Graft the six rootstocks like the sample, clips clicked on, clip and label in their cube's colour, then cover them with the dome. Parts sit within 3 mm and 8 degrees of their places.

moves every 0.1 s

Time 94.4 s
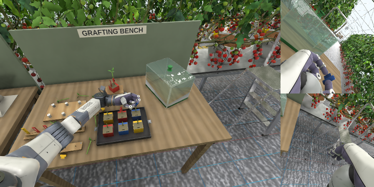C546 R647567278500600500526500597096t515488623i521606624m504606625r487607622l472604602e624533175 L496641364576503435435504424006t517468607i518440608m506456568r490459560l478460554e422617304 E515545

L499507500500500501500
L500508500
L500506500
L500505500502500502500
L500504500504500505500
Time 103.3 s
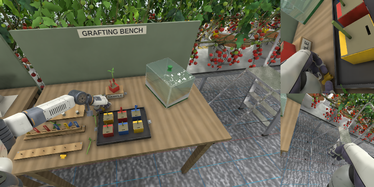C546 R647567278500600500526500597096t515488623i521606624m504606625r487607622l472604602e624533176 L440671380490598515417500444009t518470607i518437607m506456574r490460566l478461559e386597294 E515545

Lt500498500i500504501
Lt500497499i501505500
Lt500500499i500501499
Lt500498498i500503498m500500498r500500498l501500499
Lt500497498m500500497r500500497l501499497
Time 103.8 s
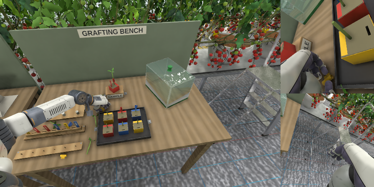C546 R647567278500600500526500597096t515488623i521606624m504606625r487607622l472604602e624533176 L440671380490598515417500444007t517469606i518439607m506456574r490460566l478461559e386597294 E515545

Li501504499m500500497
L499500500m500500497r500500497l501500497
L500499500m500500497r500500497l500500498
L500497500m500500497l500500498
L500495500m500500497r500500497l500500498
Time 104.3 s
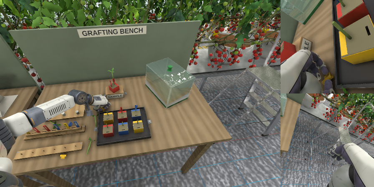C546 R647567278500600500526500597096t515488623i521606624m504606625r487607622l472604602e624533175 L440670379490598514417499444005t518468606i518439608m506456568r490460561l479460555e386596293 E515545

L500492501
L500488501t500499500m500500497r500499498l500499498
L500485500t500501501i500504498m500500499l500499500
L500484500m500500501r500498500
L500486500r500499501
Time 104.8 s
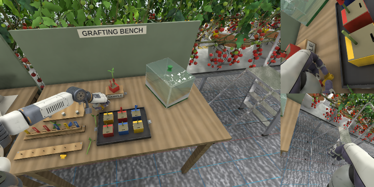C546 R647567278500600500526500597096t515488623i521606624m504606625r487607622l472604602e624533175 L440665380490598515417500444006t518469607i518439608m506456566r490459559l478459553e385594293 E515545

L500490500t500499499m500500502l500500501
L500495500
hold
hold
hold
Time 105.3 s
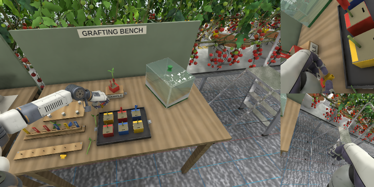C546 R647567278500600500526500597096t515488623i521606624m504606625r487607622l472604602e624533175 L440662380490598515417500444006t518469607i518440608m506456568r490458559l478459554e384593293 E515545

L500493499499497495500
L501486497498493490500
L501480494496488481500t499498499r500500501
L504480491495484473500
L504479489493479467500e482491478
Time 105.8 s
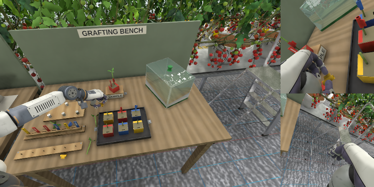C546 R647567278500600500526500597096t515488623i521606624m504606625r487607622l472604602e624533175 L442655377515598510430518431006t518468607i518440608m506456568r490458560l478459554e380591289 E515545

L506479486493478465500
L507478485492477463500
L509479483492477463500
L509481483492477463500
L510483482492477464500t500497499i501504499
